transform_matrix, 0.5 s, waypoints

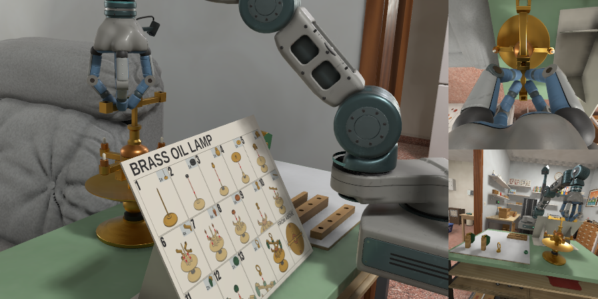R 622 263 289, 0 -1 -100, -71 71 -1, 15, tips 0 -17 156, 17 0 156, 0 17 156, -17 0 156. Base. Camera -136 1074 498, 52 -81 -26, -84 -55 4
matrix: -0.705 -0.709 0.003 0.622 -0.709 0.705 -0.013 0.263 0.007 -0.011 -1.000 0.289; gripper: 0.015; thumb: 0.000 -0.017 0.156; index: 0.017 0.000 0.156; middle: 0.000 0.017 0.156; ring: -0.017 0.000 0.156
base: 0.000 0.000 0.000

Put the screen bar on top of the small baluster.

matrix: -0.705 -0.709 0.003 0.622 -0.709 0.705 -0.014 0.262 0.008 -0.012 -1.000 0.276; gripper: 0.000; thumb: 0.000 0.004 0.144; index: -0.018 0.000 0.132; middle: 0.002 -0.018 0.131; ring: 0.017 0.000 0.132
